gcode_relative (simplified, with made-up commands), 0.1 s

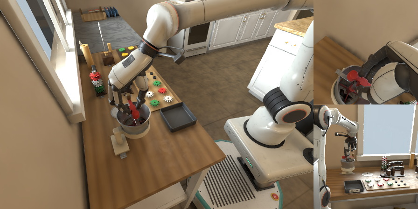R 640 -76 1034, 1 0 -100, 98 22 1, 20, tips 21 45 177, 34 86 178, 9 86 178, -14 57 94, -30 56 85. Camera 623 316 1414, -13 -71 -70, -98 19 -1

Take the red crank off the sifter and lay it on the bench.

G91 G1 X0.2 Y-0.7 Z0.4 A0.0 B0.0 C0.0 S3.9
M100 (thumb) 1.0 4.1 -1.7
M100 (index) -0.8 -3.0 -1.7
M100 (middle) 0.0 -2.4 -0.8
M100 (ring) 0.0 0.0 -3.1
M100 (little) 0.0 -0.1 -3.4
